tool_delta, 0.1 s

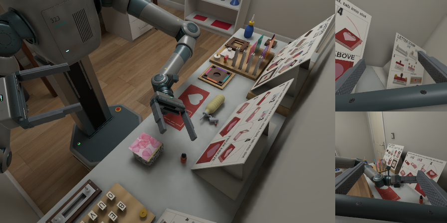R -275 384 401, 90 7 44, 41 24 -88, 128. L 25 578 374, 26 -4 -96, -75 -63 -18, 128. Base. Camera 778, -2 78 63, 100 2 0

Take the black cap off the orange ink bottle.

R497504503501500500500 L500499501501499499500 B500500500
